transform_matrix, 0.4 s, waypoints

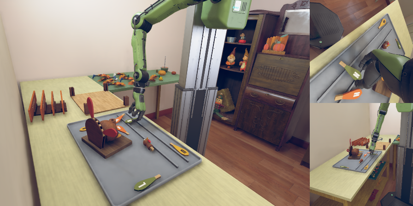R -17 -448 55, -31 -45 -83, 84 28 -47, 42, tips 15 18 124, 24 75 126, 7 75 125, -10 40 66. Base. Camera 853 -645 495, -87 32 -37, 33 94 6
matrix: -0.446 0.838 -0.313 -0.017 0.845 0.280 -0.455 -0.448 -0.294 -0.467 -0.834 0.055; gripper: 0.042; thumb: 0.015 0.018 0.124; index: 0.024 0.075 0.126; middle: 0.007 0.075 0.125; ring: -0.010 0.040 0.066
base: 0.000 0.000 0.000

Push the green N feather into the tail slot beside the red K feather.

matrix: -0.438 0.867 -0.238 -0.001 0.854 0.319 -0.411 -0.462 -0.280 -0.383 -0.880 0.067; thumb: 0.015 0.017 0.124; ring: -0.010 0.041 0.065
